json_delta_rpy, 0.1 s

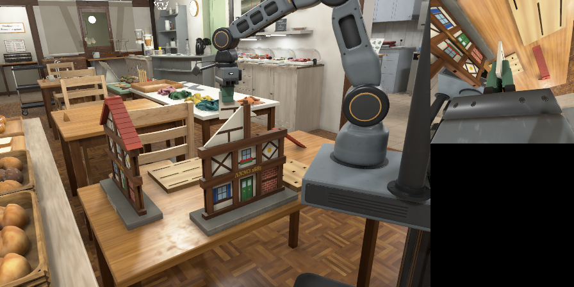R 479 19 323, 1 0 -100, 68 -74 1, 5. Base. Camera 25 930 521, 46 -82 -33, -88 -47 -4

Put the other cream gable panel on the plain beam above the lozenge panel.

{"arm": {"position": {"x": -17.5, "y": 12.1, "z": 17.0}, "rotation": {"roll": -0.2, "pitch": 0.0, "yaw": -1.7}, "grip": 0.00}}
